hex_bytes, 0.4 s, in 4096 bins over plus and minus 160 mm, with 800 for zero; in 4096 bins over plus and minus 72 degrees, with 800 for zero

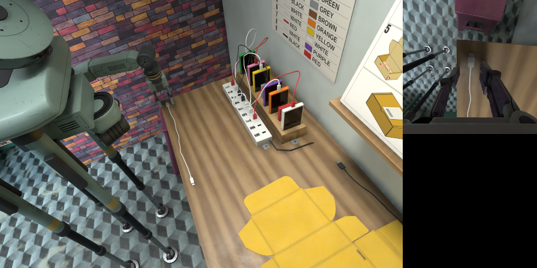R -332 759 880, 0 100 0, 93 0 36, 43. Base. Camera 798, -16 75 64, 98 20 0

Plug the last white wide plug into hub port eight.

8028128D68087FB83DC01800800800
